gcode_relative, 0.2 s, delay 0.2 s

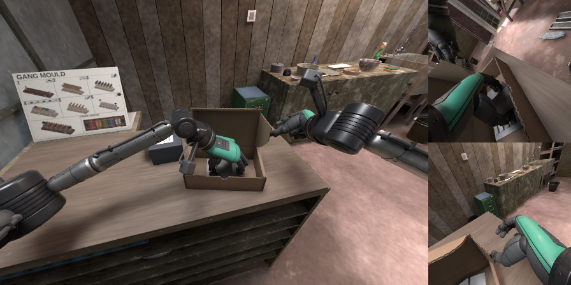R 547 -135 158, 46 55 -69, 77 -63 1, 39, tips 14 21 124, 24 74 125, 7 74 125, -10 40 66, -21 39 60. L 475 7 44, 22 1 -98, -8 100 0, 62, tips 15 -8 124, 24 -85 126, 7 -85 126, -10 -40 66, -21 -39 59. Base. Head 6 32. Camera 143 8 423, 77 8 -63, 10 -100 -1

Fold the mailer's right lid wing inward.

T1 G91 G1 X3.0 Y10.3 Z1.5 A2.0 B-1.2 C7.4 S45.6
T2 G91 G1 X0.0 Y0.0 Z0.0 A0.0 B0.0 C0.0 S62.2
